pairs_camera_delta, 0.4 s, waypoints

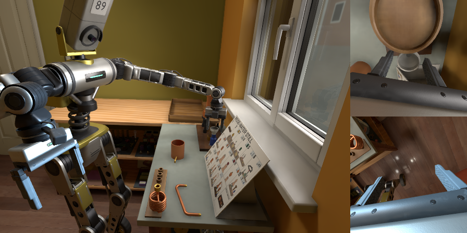R -268 159 455, 17 94 29, -34 33 -88, 110. L 220 68 1098, -2 93 36, 95 13 -29, 64. Base. Camera 579, 2 -93 -36

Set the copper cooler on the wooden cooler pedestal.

R: position x=+0 y=+0 z=+0 | L: position x=-4 y=-19 z=-9 rotation rx=-0.1 ry=+0.9 rz=+0.3 grip=+3 | base forward=+0 left=+0 turn_left=+0.0
